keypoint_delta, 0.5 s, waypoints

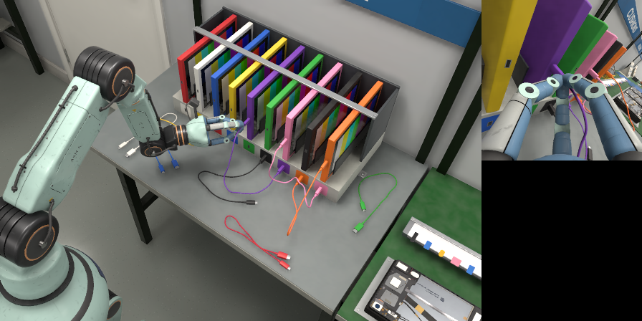R -16 1049 948, 98 -1 21, 21 0 -98, 0, tips 0 -5 149, 6 4 149, -5 4 149. Base. Camera 1205, -1 79 62, 100 1 0

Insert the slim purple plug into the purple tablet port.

R497500498496499521505498479t500487498i510505497m490505497 B501500500
